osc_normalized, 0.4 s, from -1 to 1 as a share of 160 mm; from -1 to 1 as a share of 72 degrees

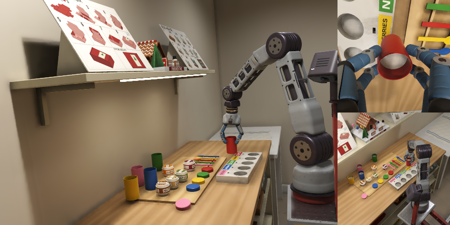R 677 -285 118, 10 -7 -99, 99 10 9, 39, tips 19 -27 146, 18 28 146, -18 28 147, -18 -27 146. Base. Camera 376 1289 467, 37 -92 -11, -93 -37 -9

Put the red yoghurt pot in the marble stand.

[-0.502, -0.235, -0.005, 0.002, 0.004, -0.103, 0.62, 0.000, 0.000, 0.000, 0.000, 0.000, 0.000, 0.000, 0.000, 0.000, 0.000, 0.000, 0.000, 0.000, 0.000, 0.000]
